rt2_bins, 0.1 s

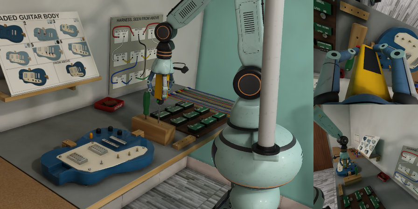R 317 -35 174, 0 -1 -100, 59 81 0, 39, tips 0 -25 145, 29 11 146, -23 15 146. Base. Camera 53 1299 626, 19 -92 -34, -97 -23 7

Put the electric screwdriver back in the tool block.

0 127 120 127 128 128 133 212 128 128 128 128 128 128 128 128 128 128 128 128
